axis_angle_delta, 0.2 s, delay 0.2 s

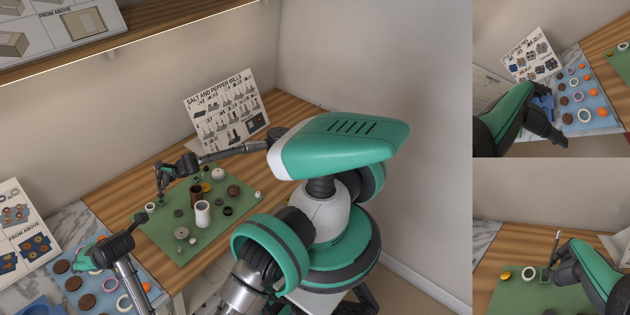R 606 132 95, 15 41 -90, 94 -35 0, 0, tips 15 40 124, 16 56 125, 7 44 65, -10 42 58, -22 41 52. L 342 480 239, 0 0 -100, -96 -26 0, 96, tips 15 12 123, 21 -106 124, 4 -106 125, -13 -107 122, -28 -104 102. Base. Camera -231 600 1037, 52 -55 -65, -73 -69 0

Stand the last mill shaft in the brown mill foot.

right position: -0.2 -3.5 0.9; rotation: -0.01 0.01 -1.00 4.9; thumb: 0.1 0.6 -0.2; index: 0.1 -0.5 -0.2; middle: 0.0 0.0 0.0; ring: 0.0 -0.1 0.1; little: 0.1 0.0 0.0
left position: 0.0 0.0 0.0
base: 0.0 0.0 0.0
